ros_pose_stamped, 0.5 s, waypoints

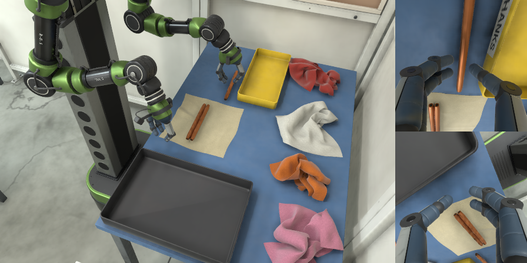R 316 -223 97, 0 0 -100, -90 44 0, 25, tips 0 -21 145, 12 21 147, -12 21 147. L 423 186 47, 6 1 -100, 100 5 6, 23, tips 0 21 145, 12 -20 147, -12 -19 147. Base. Camera 672 -813 892, -24 61 -75, 93 37 0
right_pose: {position: {x: 0.3159, y: -0.2232, z: 0.0973}, orientation: {x: 0.531, y: -0.847, z: -0.002, w: 0.000}}
right_gripper: {position: 0.0249}
right_thumb: {thumb_x: 0.0000, thumb_y: -0.0214, thumb_z: 0.1454}
right_index: {index_x: 0.0115, index_y: 0.0206, index_z: 0.1465}
right_middle: {middle_x: -0.0115, middle_y: 0.0207, middle_z: 0.1465}
left_pose: {position: {x: 0.4230, y: 0.1859, z: 0.0472}, orientation: {x: 0.688, y: 0.725, z: 0.025, w: 0.021}}
left_gripper: {position: 0.0229}
left_thumb: {thumb_x: 0.0000, thumb_y: 0.0205, thumb_z: 0.1452}
left_index: {index_x: 0.0115, index_y: -0.0195, index_z: 0.1465}
left_middle: {middle_x: -0.0115, middle_y: -0.0193, middle_z: 0.1466}
base: {forward: 0.0000, left: 0.0000, turn_left: 0.000}

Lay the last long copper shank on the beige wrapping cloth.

right_gripper: {position: 0.0251}
right_thumb: {thumb_x: 0.0000, thumb_y: -0.0213, thumb_z: 0.1454}
right_index: {index_x: 0.0115, index_y: 0.0212, index_z: 0.1470}
right_middle: {middle_x: -0.0115, middle_y: 0.0210, middle_z: 0.1470}
left_pose: {position: {x: 0.4258, y: 0.1930, z: 0.0353}, orientation: {x: 0.688, y: 0.725, z: 0.008, w: 0.010}}
left_gripper: {position: 0.0231}
left_thumb: {thumb_x: 0.0000, thumb_y: 0.0206, thumb_z: 0.1452}
left_index: {index_x: 0.0115, index_y: -0.0197, index_z: 0.1465}
left_middle: {middle_x: -0.0115, middle_y: -0.0198, middle_z: 0.1467}
base: {forward: -0.0001, left: -0.0001, turn_left: 0.000}
